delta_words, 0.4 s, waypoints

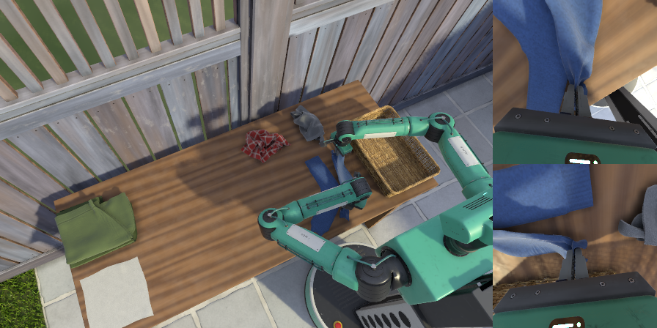R 448 1462 762, 10 99 3, -43 1 90, 3. L 452 1462 493, -1 100 0, 91 0 -40, 4. Base. Camera 2326, 1 90 43, 100 -1 0

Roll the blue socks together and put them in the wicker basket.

R left 34 down 2 near 17 tipnear 1 tipleft 2 close 3 L left 40 down 2 near 17 tipaway 0 open 1 B500500500
